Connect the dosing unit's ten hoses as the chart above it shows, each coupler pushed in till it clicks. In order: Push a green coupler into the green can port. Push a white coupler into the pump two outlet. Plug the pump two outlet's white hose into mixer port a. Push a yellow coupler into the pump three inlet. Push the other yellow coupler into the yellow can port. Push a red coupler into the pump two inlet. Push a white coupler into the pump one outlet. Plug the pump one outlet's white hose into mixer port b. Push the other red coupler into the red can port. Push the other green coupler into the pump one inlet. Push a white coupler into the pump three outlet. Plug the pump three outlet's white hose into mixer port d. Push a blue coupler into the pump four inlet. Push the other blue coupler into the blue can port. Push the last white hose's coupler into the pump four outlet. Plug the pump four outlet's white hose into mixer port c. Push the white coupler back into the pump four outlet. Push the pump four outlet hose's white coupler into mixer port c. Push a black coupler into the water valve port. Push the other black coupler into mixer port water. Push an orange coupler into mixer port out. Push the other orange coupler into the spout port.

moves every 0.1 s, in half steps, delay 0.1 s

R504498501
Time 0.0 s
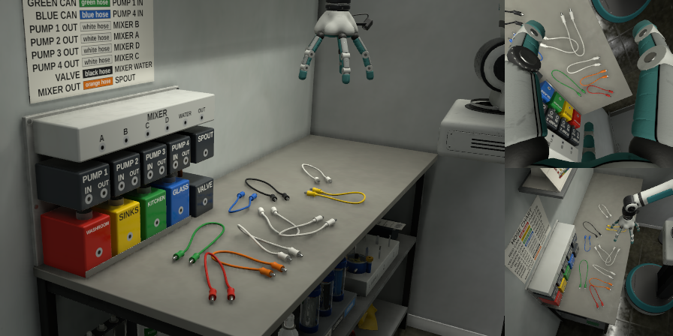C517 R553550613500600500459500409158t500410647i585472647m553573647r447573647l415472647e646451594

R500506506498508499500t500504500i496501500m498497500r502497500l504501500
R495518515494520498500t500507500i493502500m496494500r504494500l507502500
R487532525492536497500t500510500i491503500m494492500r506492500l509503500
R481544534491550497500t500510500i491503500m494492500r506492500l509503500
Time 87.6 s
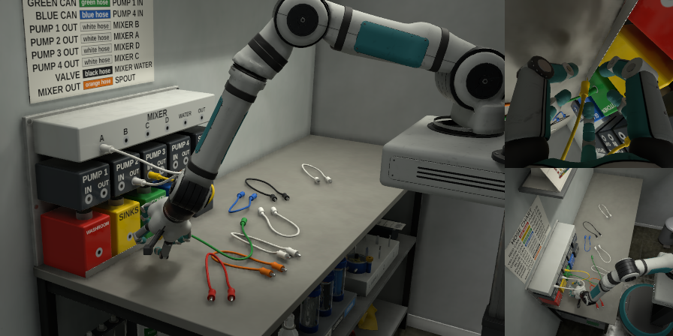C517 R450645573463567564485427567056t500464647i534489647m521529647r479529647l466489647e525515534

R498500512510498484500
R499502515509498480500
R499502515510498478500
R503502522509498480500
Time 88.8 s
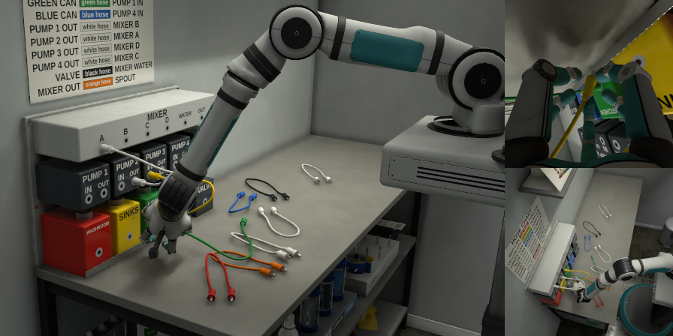C517 R451648584476567571467426559041t500471646i526492646m516523646r484523645l473491645e524521538

Rt500502501i499500501m499499501r501499501l501500501
Rt500503500i498501501m499498501r501498501l502501501
hold
Rt500505500i496501500m497496500r503496500l504501500
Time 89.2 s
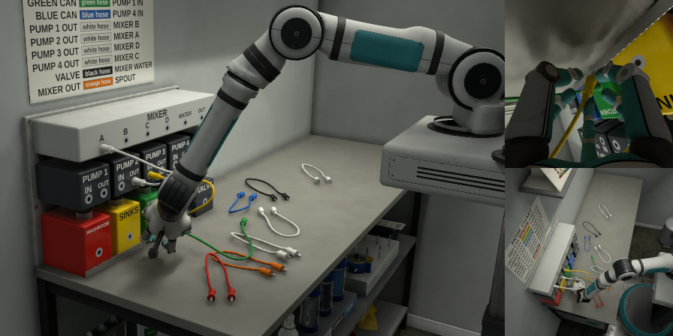C517 R451648584476567571467426559037t500473646i525492647m515521646r484522646l474492646e524521538

Ri495501500m497496500r503496500l504501500
Rt500504500i495501500m497496500l504501500
Rt500505500i495502500m497496500r503496500l504501500
Ri495502500m497496500r503496500l505501500
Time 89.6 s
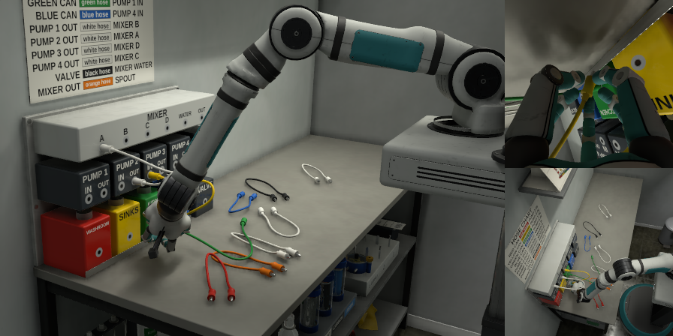C517 R451648584476567571467426559027t500478646i520493647m512517647r487518646l479493646e524521538

Rt500504500i495502500m497496500r503496500l505501500
Rt500505500i495502500m497496500r503496500l505502500
Ri495502500m497496500r503496500l505502500
Rt500505501i499500500m497495500r500499500l501501500
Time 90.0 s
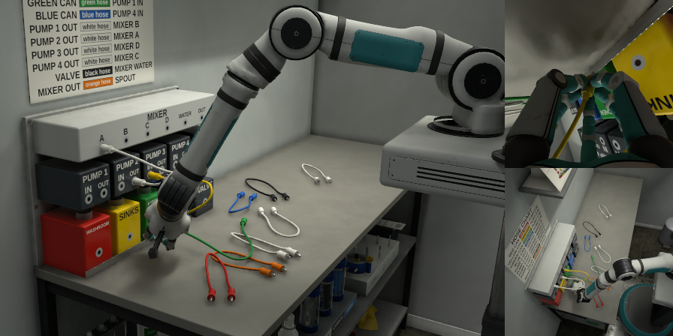C517 R451648584476567571467426559016t500484647i515495647m509513647r490514647l483494647e524521538

Rt500501500i497501499m499498499r501498499l502501499
Rt500504497i491503495m495494495r505493495l508503495
Rt500508494i486504492m492489492r509488492l514505492
Rt500511493i484505490m491487490r510486490l516506490
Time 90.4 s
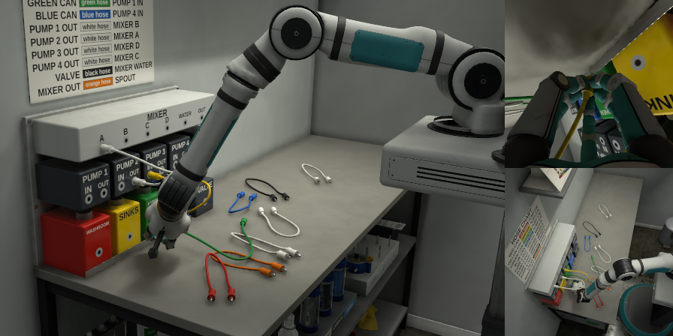C517 R451648584476567571467426559013t500486647i513496647m508511647r491513647l485494647e524521538

Rt500510494i485505491r509487491l515506491
hold
hold
R499486497505500508500t500516490i477507484m486481484r514480485l523508485
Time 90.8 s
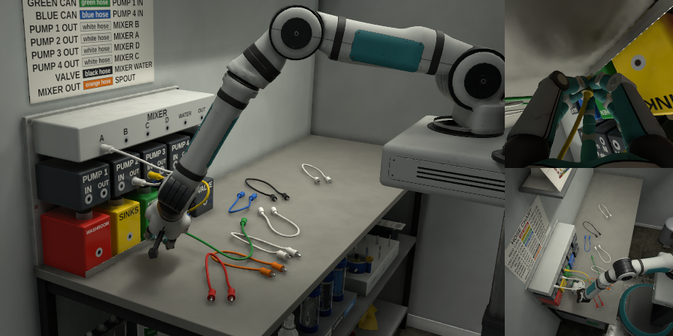C517 R451648584476567571467426559012t500486646i513496646m508511646r492512646l486495646e524521538

R496474494513500516500t500524483i467511472m480472472r520471473l533512473
R493464489518500526500i467511471m479472471r520471472l533512472
R490460486523500536500t500524483
R489470483522496544500
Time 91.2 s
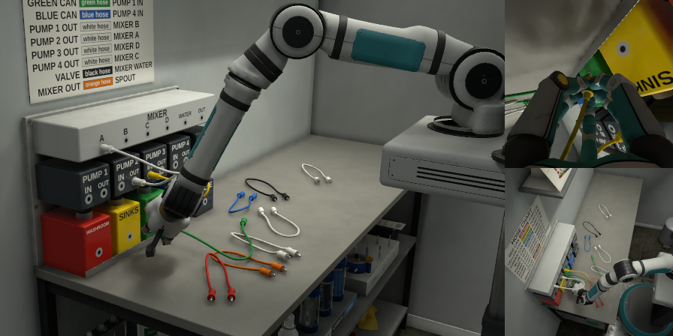C517 R449642582467555577479416550010t500487645i512497646m507510646r492512646l486495646e524521535

R487490483520490550500
R487518484516486555500
R490544488509484557500
R493550489503482550500
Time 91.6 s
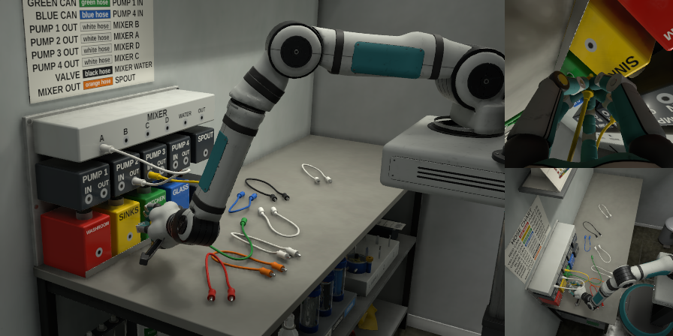C517 R445641579446527580510408538010t500487645i512497646m507510646r492512646l486495646e522529531

R495544492499482542500
R498534495497486533500
R501524498498490523500
R500510500500494513500
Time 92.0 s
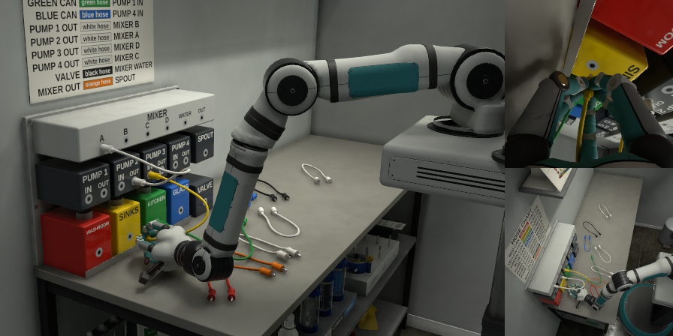C517 R443650577432510573531415541010t500487645i512497646m507510646r492512646l486495645e522547532

hold
hold
hold
hold
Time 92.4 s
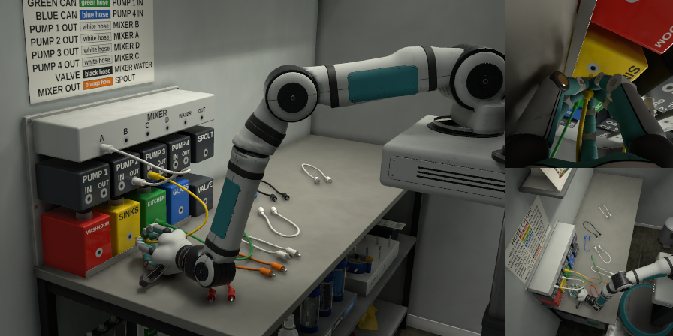C517 R442651577430508571533416542010t500487645i512497646m507510646r492512646l486495645e522550533

hold
hold
hold
hold
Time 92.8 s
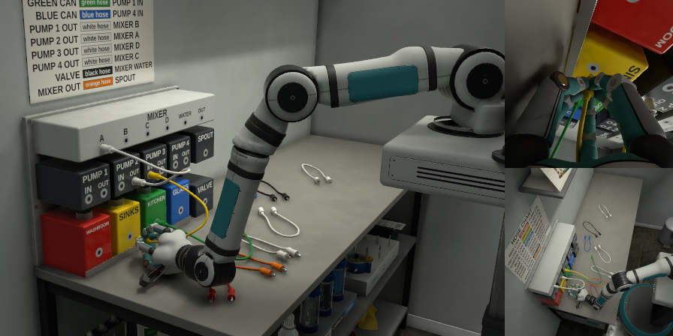C517 R443651577430508571533416542010t500487645i512497646m507510646r492512646l486495645e522550533

hold
R499498502499500502500
R496498505499498502500
R495500507501498503500
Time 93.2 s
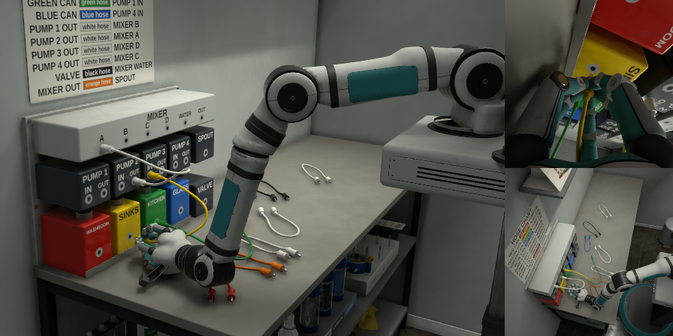C517 R442651577430508571534416542010t500487645i512497646m507510646r492512646l486495645e522550533

R496500505501498503500
R496498505501498503500
R494496504501498503500
R493498506
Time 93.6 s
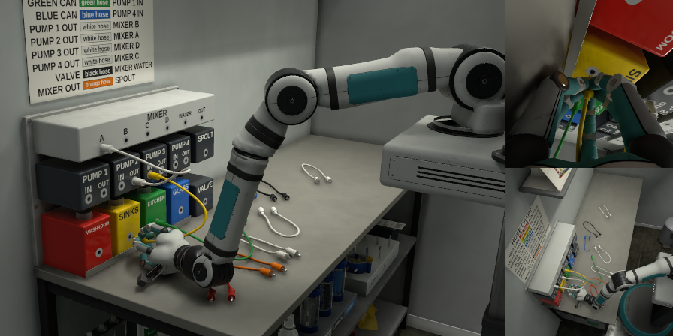C517 R440651578429506570534416542010t500487645i512497646m507510646r492512646l486495645e522552534

R493498506
R493498506
R494496504
R496498505
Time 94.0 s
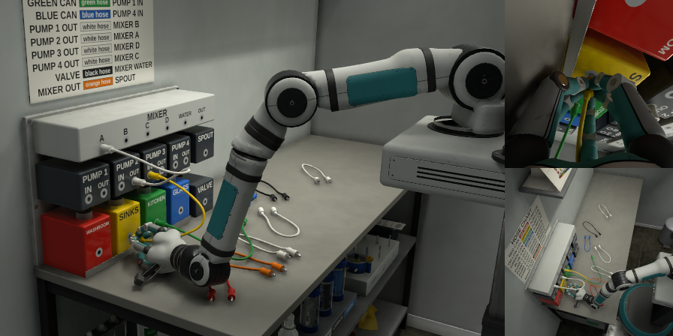C517 R438651579429506570534416542010t500487645i512497646m507510646r492512646l486495645e523553535

R493498506
R491498507
R491498507
R491498507
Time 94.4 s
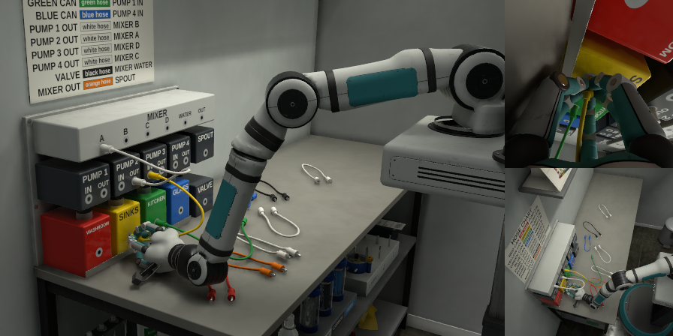C517 R437651580429506570534416542010t500488645i512497646m507510646r492512646l486495645e523554536

R488498509
R486498508
R484496509
R484498509
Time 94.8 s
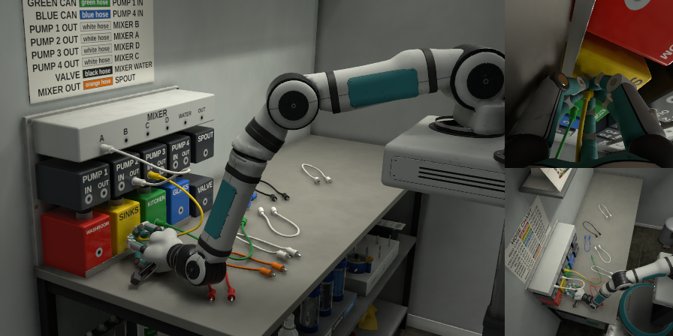C517 R436651580429506570534416542010t500488645i511497645m507510646r492512646l486495645e523555536

R486496508
hold
hold
R499496504t500521485i469509474m481473474r519473474l531510475
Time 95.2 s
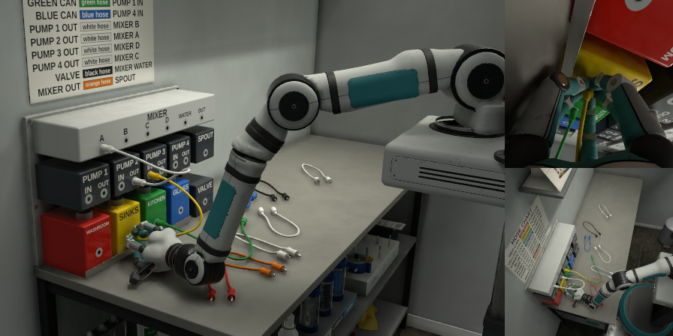C517 R436651580429506570534416542010t500488645i511497645m507511646r492512646l486495645e523555536

R509494499t500509493i484504487m490485487r511484487l517506487
R510492497t500491500i506498498m504505498r497503498l496499498
R510488497500502500500t500483501i517494501m511515501r490513501l485496501
R512486496t500482502i519494502m512517502r489515502l483496502
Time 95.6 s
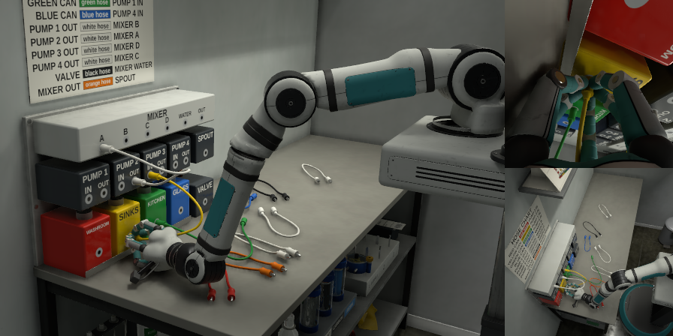C517 R436651581429506570534416542016t500483645i514495644m509511644r491513644l484494644e523553536

R510486497m509512502r491512502l486497502
Ri506498501m503505501r496504501l495499501
Rt500499500i501500500m500501500r499500500
R502498501t500501500
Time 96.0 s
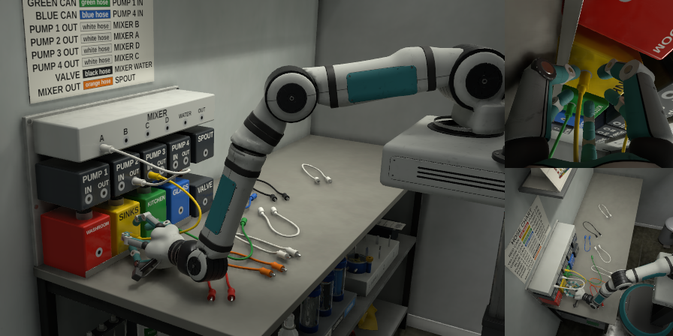C517 R437649580429506570534416542048t500467647i531490647m519526646r481526647l470490647e522551536

Rt500502500i499501500
R503496497500498500500m499499500r501499500l502500500
R501494485497494490500t500504500i495501500m498496500r503496500l505501500
R500488470494490476500t500505500i495501500m498496500
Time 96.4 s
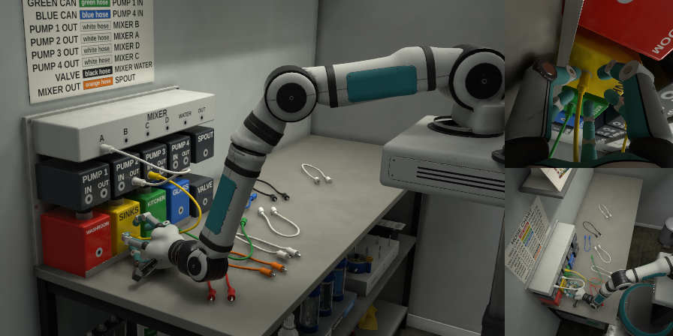C517 R437649579428507570533416542046t500469647i530491647m518525646r482525647l471491647e522551536

R498478446488484464500t500505500i495501500m497496500r503496500l505502500
R498474429485476454500t500501499i499501499m499499499r501499499l502501499
R504468419482470449500t500507497i490503496m494492496r506492496l511504495
R516464416479468446500t500513494i482506491m489485491r511485491l519506490
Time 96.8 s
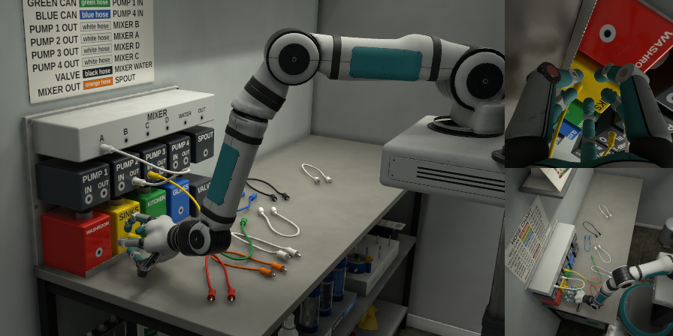C517 R437645566425534557501415553036t500474646i525492646m515521646r485521646l476492646e522532532

R541458430478468443500t500500501i500500501m500500501r500500501l499500501
R566454447480466444500t500500501i499501500m499499500r501499500l501500500
R580456461484462445500t500493504i509497505m505507505r494508505l490497505
R584464467485458448500l494498503
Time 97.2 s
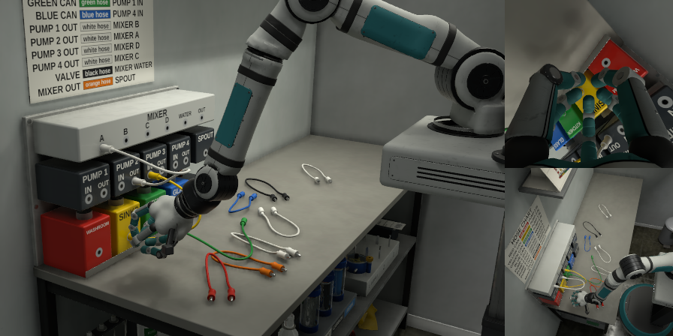C517 R447638550436570531454433558023t500479645i518494644m511515644r489515644l483495644e529504532

R587484466474466450500t500497501
R592506463463478450500r499502501
R591528465459484449500
R586544470458482451500
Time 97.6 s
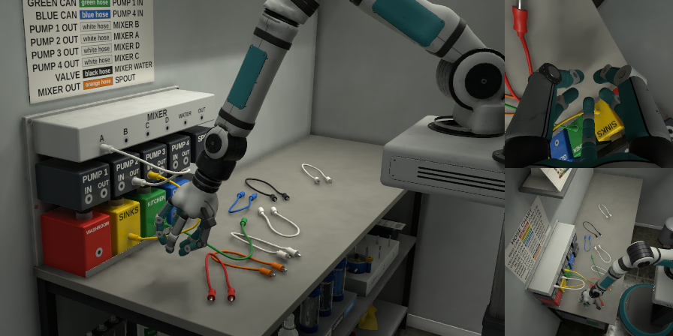C517 R467637541463593501422468554032t500475646i523493646m514519646r486520647l477493646e538489538

R573546475466472460500
R558540481474464471500
R544530484480470480500
R532522488484480486500
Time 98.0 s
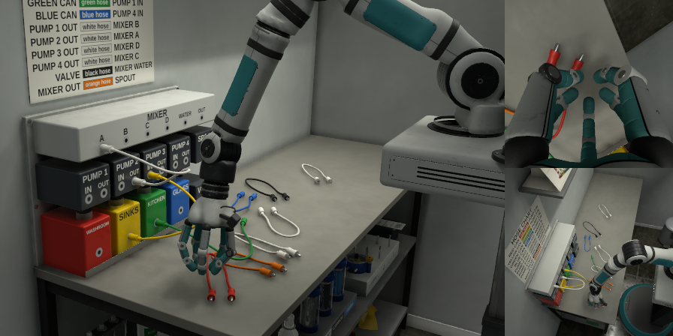C517 R482646535491596475408502539032t500475646i523492647m514519646r486520647l477493646e535494544

R517510494491490490500
R507502498
hold
hold
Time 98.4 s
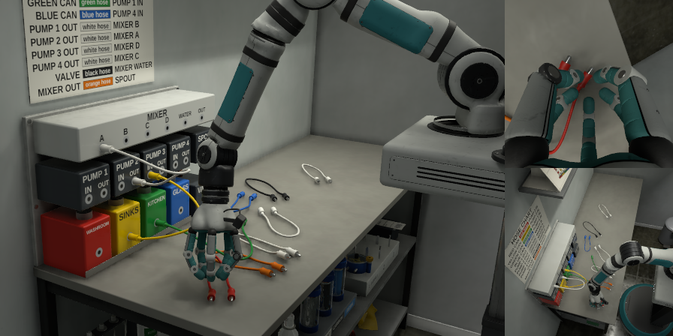C517 R485649533499595469406510533032t500475646i523492647m514519646r486520647l477493646e533498546

R501518503
R501536504499498502500
R503542503
R501538503
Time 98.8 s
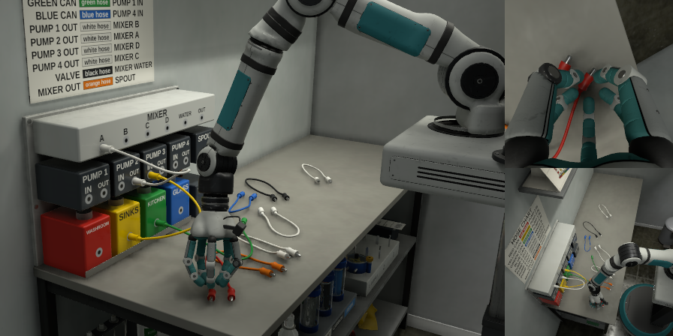C517 R485654534499595469406509532032t500475646i523492647m514519646r486520647l477493646e531502547

R502534501
R504528501
R504516499
Rt500503500i499501500m498498500r499499502l500501502
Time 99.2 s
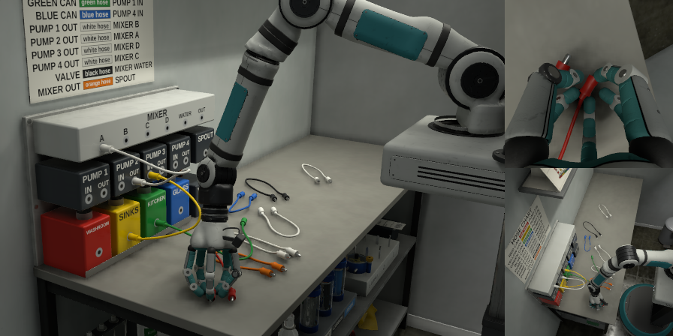C517 R484659534498595469406509532030t500475646i525491647m514519646r488518645l481492645e529508547

R505514498t500505500m498497500r500498502l500502502
Rm498497500l500502502
Rt500503498i491504496m497495497r500498499l501502499
Rt500502498i490504496m497495497l501502499
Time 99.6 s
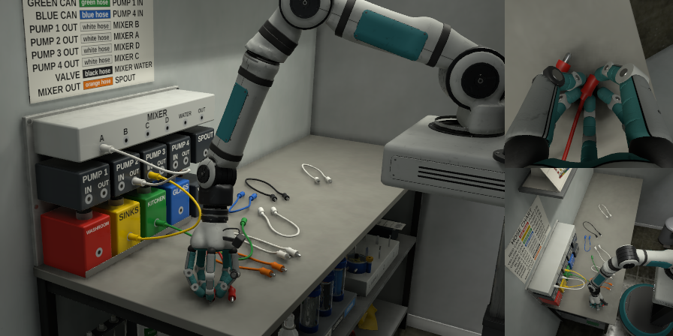C517 R484660534498595469406509532022t500480646i526491647m512516646r491515645l483493645e528508547

Rl501502499
Rm499499499
Rt500501500i489504496m499498499r500498500l502502500
Rt500502499i488504495m498498498r501497499l503502499
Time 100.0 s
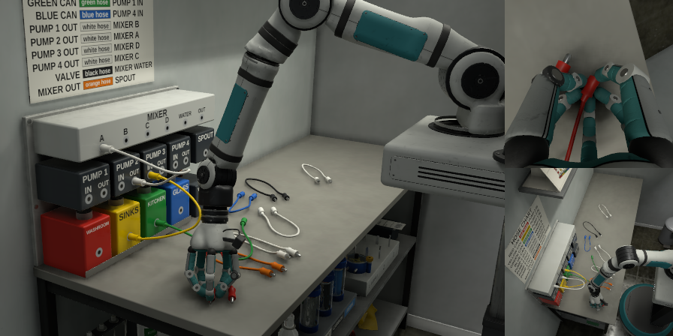C517 R484660534498595468406509532018t500482644i526491647m509513644r491514643l484494643e528508547

Rt500503499i486505495m497497498r502496499l505502499
Rt500503498i485505494m497496498r503495498l506503498
Rt500504498i484505493m496495497r503494497l507503497
R504508501494500500500t500504498i482506493m496494497r504493497l508504497
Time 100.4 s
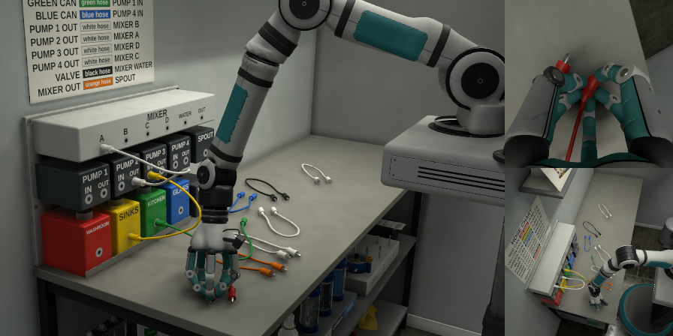C517 R484660534498595468406509532015t500483644i526491647m509512643r492513643l485494643e528508547

R505508504481500499500t500505498i481506492m495494496r504492496l509504496
R504506506472500500500t500506497i480507491m495493495r505492495l510504495
R504502508470498500500t500507497i478507490m494491494r505491495l511505495
R504500506477500500500t500507496i478507489m493490493r505490494l511506494
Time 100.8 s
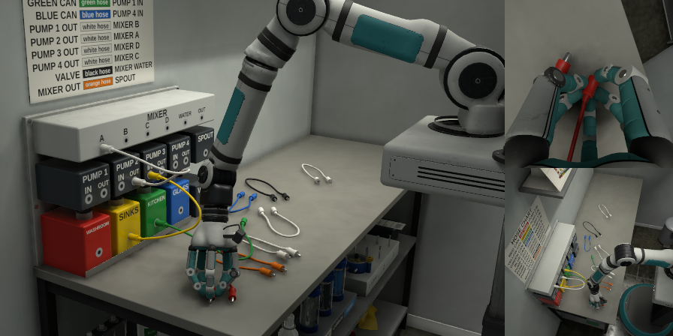C517 R484660534499589454406514530013t500484644i522493646m508511643r493512643l487494643e528511553

R506502502487500502500t500508496i481506490m493489493r506490493l512506493
R504490499t500509495i481505490m493488492r507489492l512506492
R504466499500500500500t500510495i480505489m492487492r508488492l513507492
R503452499t500510494i480506488m492486490r508487491l514507490
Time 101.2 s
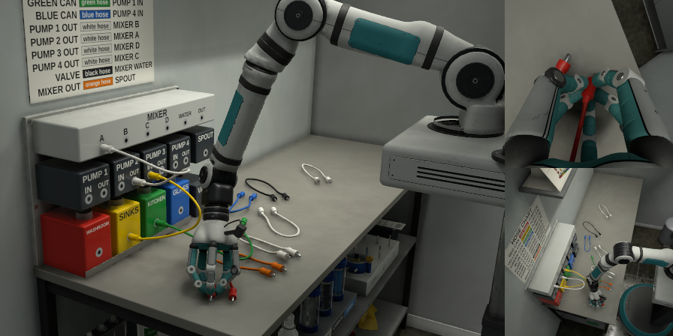C517 R485658535499585447405516528012t500485643i518495645m506512643r493511642l488494643e528514557

R504454501t500509495i482505490m493488492r507489493l512506492
R504468501m493487492
R502484501
hold
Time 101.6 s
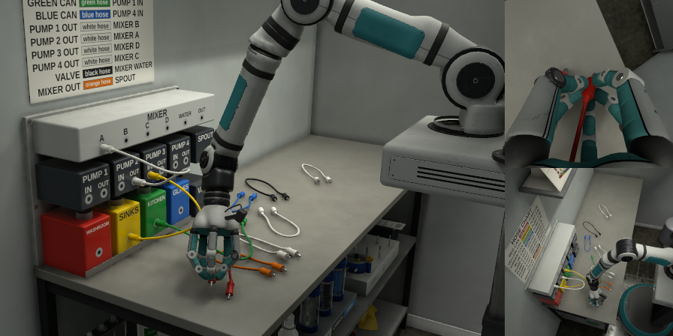C517 R485650535498585447405516528011t500485644i518495645m506512643r493511643l488494643e531506556

hold
hold
hold
hold
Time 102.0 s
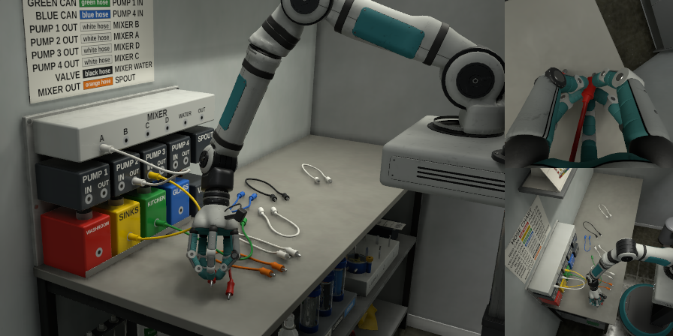C517 R485650535499585447405516528011t500485644i518495645m506512643r493511643l488494643e531506556

hold
hold
hold
hold
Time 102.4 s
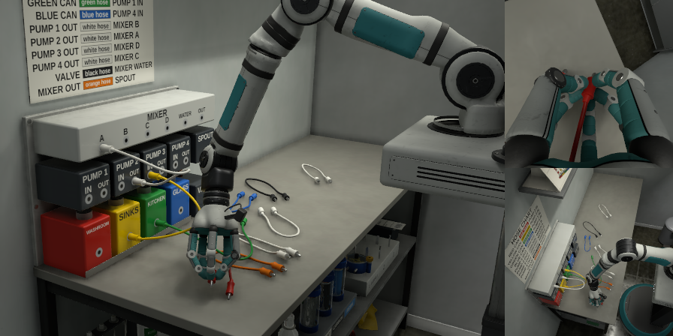C517 R485650535499585447405516528011t500485644i518495645m506512643r493511643l488494643e531506556

hold
hold
hold
hold
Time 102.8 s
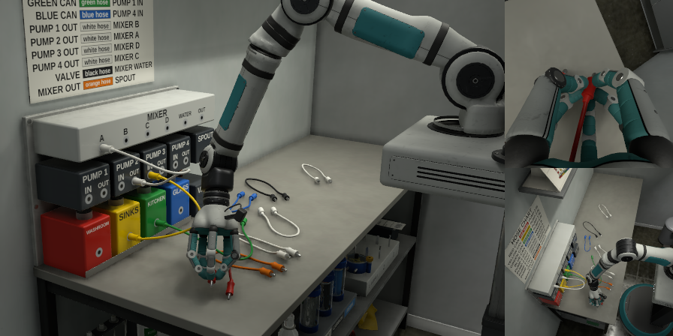C517 R485650535499585447405516528011t500485644i518495645m506512643r493511643l488494643e531506556

hold
hold
hold
hold
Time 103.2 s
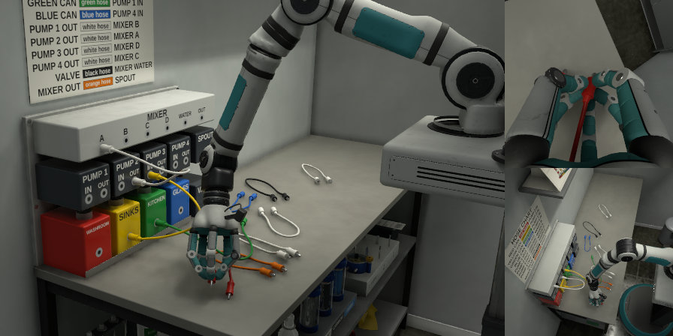C517 R485650535499585447405516528011t500485644i518495645m506512643r493511643l488494643e531506556

hold
hold
hold
hold
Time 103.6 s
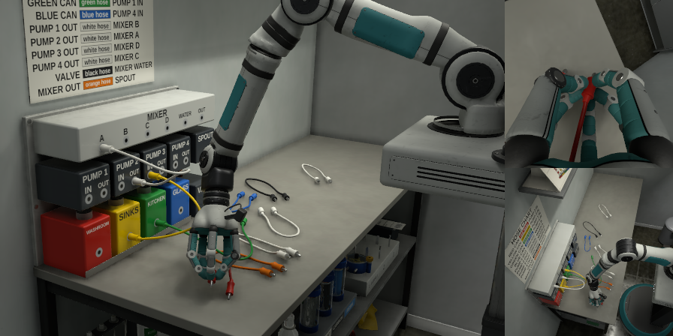C517 R485650535499585447405516528011t500485644i518495645m506512643r493511643l488494643e531506556

hold
hold
hold
hold
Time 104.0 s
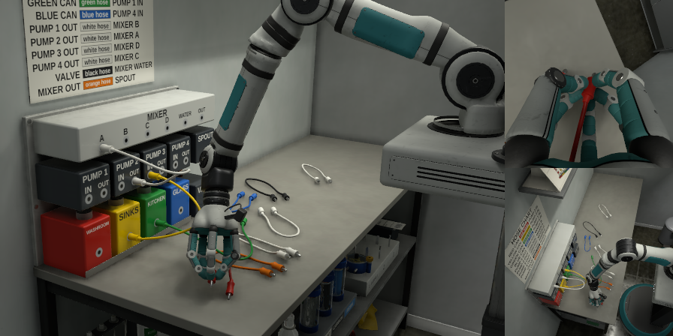C517 R485650535499585447405516528011t500485644i518495645m506512643r493511643l488494643e531506556

hold
hold
hold
hold
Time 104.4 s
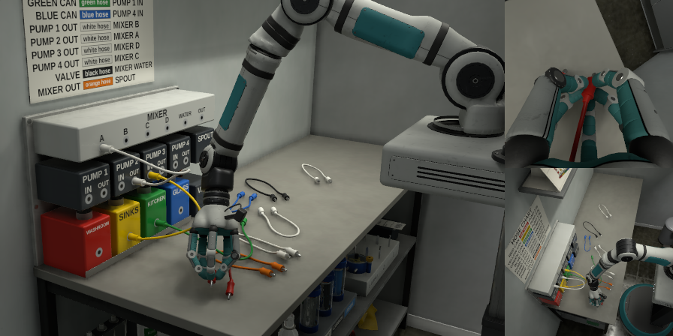C517 R485650535499585447405516528011t500485644i518495645m506512643r493511643l488494643e531506556

hold
hold
hold
hold
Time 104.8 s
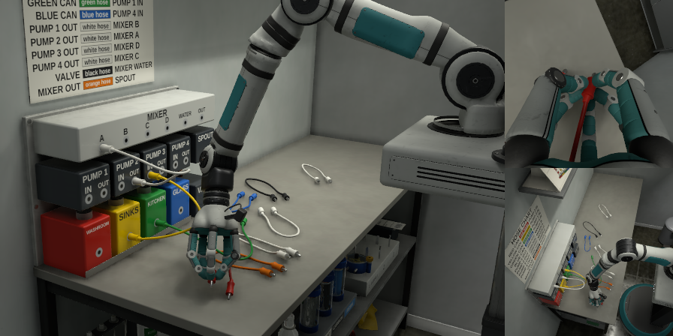C517 R485650535499585447405516528011t500485644i518495645m506512643r493511643l488494643e531506556

hold
hold
hold
hold
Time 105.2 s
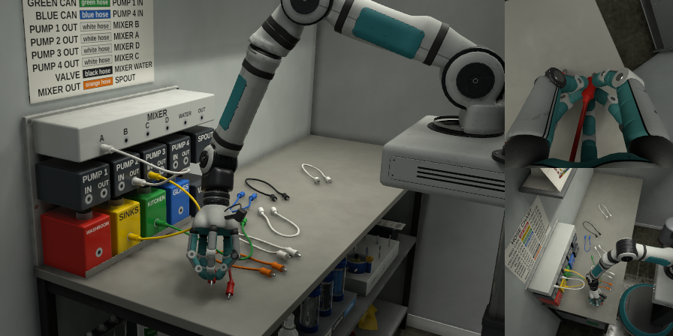C517 R485650535499585447405516528011t500485644i518495645m506512643r493511643l488494643e531506556

hold
hold
hold
hold
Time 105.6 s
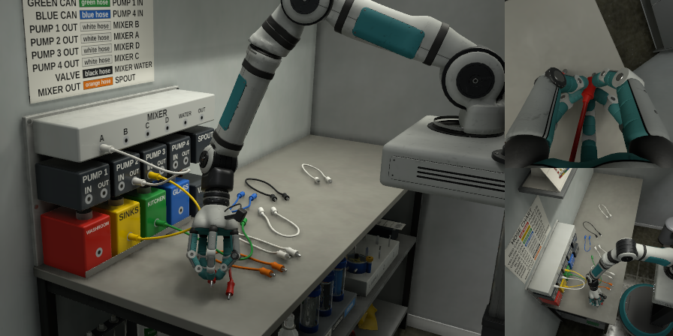C517 R485650535499585447405516528011t500485644i518495645m506512643r493511643l488494643e531506556

hold
hold
hold
hold
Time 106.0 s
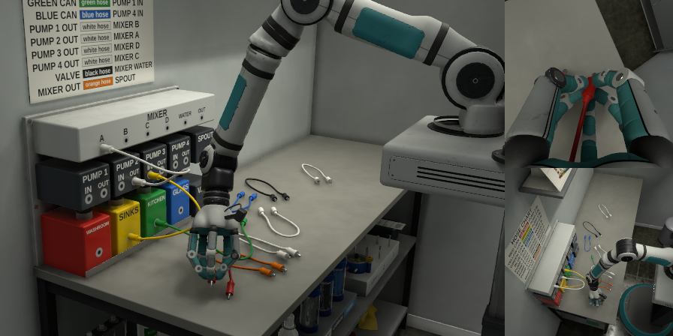C517 R485650535499585447405516528011t500485644i518495645m506512643r493511643l488494643e531506556

hold
hold
hold
hold
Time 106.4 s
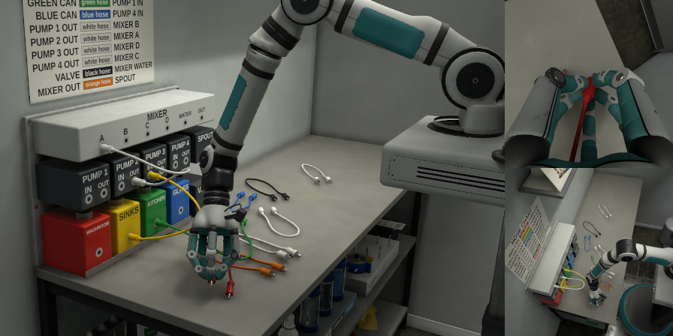C517 R485650535499585447405516528011t500485644i518495645m506512643r493511643l488494643e531506556

hold
hold
hold
hold
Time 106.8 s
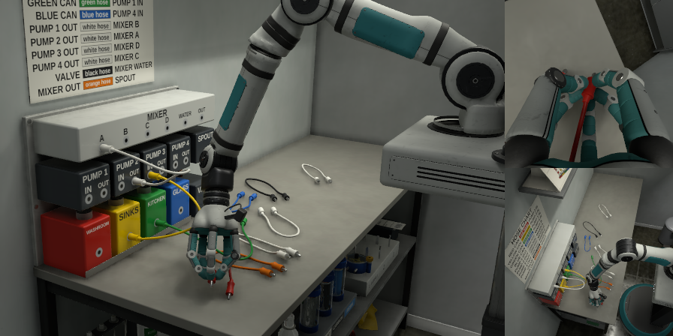C517 R485650535499585447405516528011t500485644i518495645m506512643r493511643l488494643e531506556

hold
hold
hold
hold
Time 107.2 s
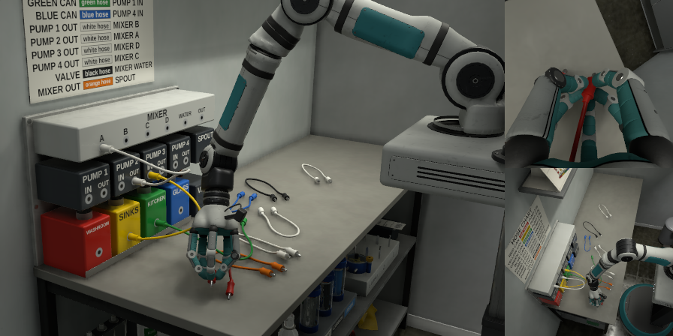C517 R485650535499585447405516528011t500485644i518495645m506512643r493511643l488494643e531506556

hold
hold
hold
hold
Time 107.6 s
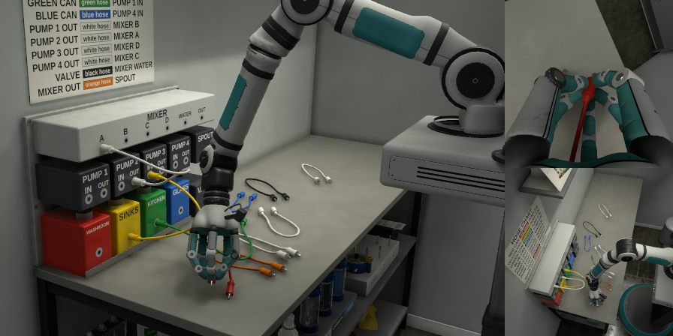C517 R485650535499585447405516528011t500485644i518495645m506512643r493511643l488494643e531506556

hold
hold
hold
hold
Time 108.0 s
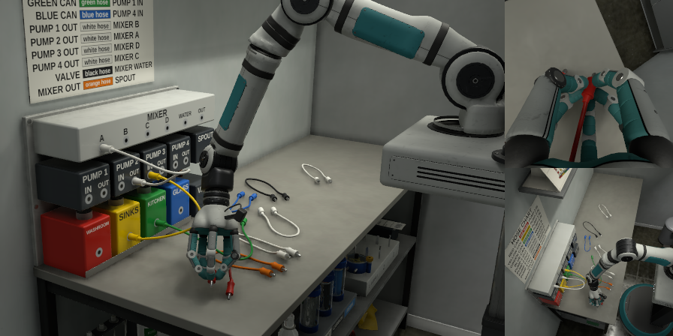C517 R485650535499585447405516528011t500485644i518495645m506512643r493511643l488494643e531506556

hold
hold
hold
hold
